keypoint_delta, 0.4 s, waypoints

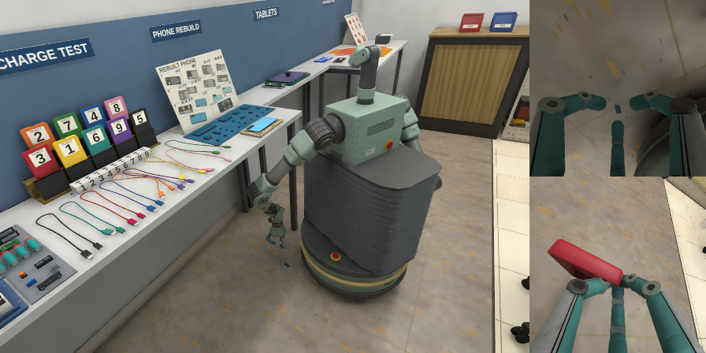R 722 1085 1406, 55 63 55, 71 0 -71, 0, tips 0 -10 146, 5 3 145, -5 3 146. L -16 1209 1163, 0 100 0, 54 0 84, 36, tips 0 26 133, 23 -13 133, -22 -13 133. Base. Camera 1310, -4 54 84, 100 8 0

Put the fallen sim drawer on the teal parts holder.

R500500500483499517517500482t500522486i474485478m527484477 L506516487485499499516499500t500497499i495503498m504503498 B500500500
